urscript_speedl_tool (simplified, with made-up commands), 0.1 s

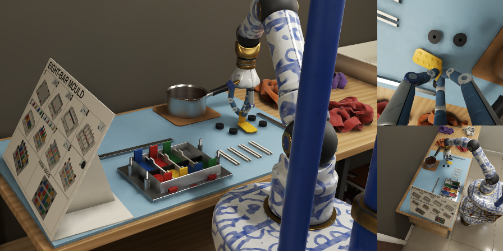R 194 642 1537, 1 100 1, -44 0 90, 0, tips 0 -10 146, 6 4 146, -5 4 145. Base. Camera 701, 2 41 91, 100 -4 0

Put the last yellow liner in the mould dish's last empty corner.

speedl(in_tool([0.093, -0.039, -0.133, -0.02, 0.12, -0.09]), a=5)
rq_move(194)
set_thumb([0.000, 0.000, 0.000])
set_index([0.000, 0.000, 0.000])
set_middle([0.000, 0.000, 0.000])
set_base([0.000, 0.000, 0.00])
